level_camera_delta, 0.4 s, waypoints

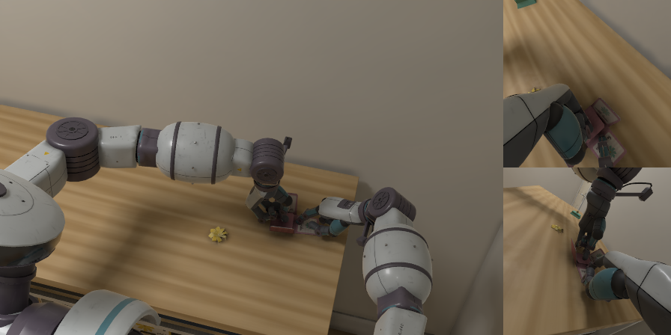R 233 1234 1046, -12 99 12, -72 -16 67, 0, tips 44 96 117, 40 136 150, 7 49 80. L 119 1212 1081, 60 80 -10, 74 -59 -33, 0, tips 30 -55 100, 26 -57 153, 8 -54 93. Base. Camera 2055, 2 69 73, 100 -3 0

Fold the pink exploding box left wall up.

R501493500497501498500t500500500i500496501m500500500 L498487500500500500500t501500500i500499501m500500500 B500500500
